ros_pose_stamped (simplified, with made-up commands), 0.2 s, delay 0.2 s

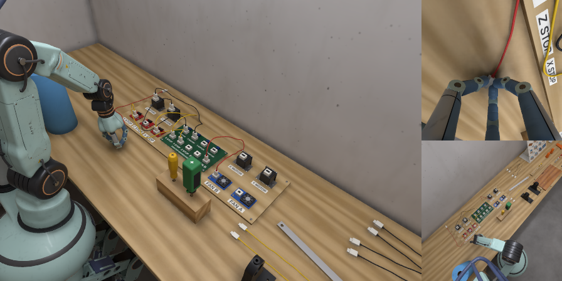R 263 71 879, 6 -9 -99, 49 -86 11, 7, tips 0 -14 146, 7 7 144, -7 7 144. Base. Camera -101 -732 1679, 55 48 -69, 68 -73 4
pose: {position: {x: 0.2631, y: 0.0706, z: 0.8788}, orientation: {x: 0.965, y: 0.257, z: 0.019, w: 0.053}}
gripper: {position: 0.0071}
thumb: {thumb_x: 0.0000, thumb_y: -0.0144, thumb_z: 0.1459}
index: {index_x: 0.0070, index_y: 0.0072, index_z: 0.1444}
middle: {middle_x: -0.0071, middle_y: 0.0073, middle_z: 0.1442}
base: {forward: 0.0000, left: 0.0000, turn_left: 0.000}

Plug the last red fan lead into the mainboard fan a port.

pose: {position: {x: 0.2633, y: 0.0707, z: 0.8788}, orientation: {x: 0.965, y: 0.258, z: 0.019, w: 0.052}}
gripper: {position: 0.0000}
thumb: {thumb_x: 0.0000, thumb_y: -0.0125, thumb_z: 0.1447}
index: {index_x: 0.0076, index_y: 0.0042, index_z: 0.1439}
middle: {middle_x: -0.0082, middle_y: 0.0044, middle_z: 0.1438}
base: {forward: 0.0000, left: -0.0001, turn_left: 0.000}
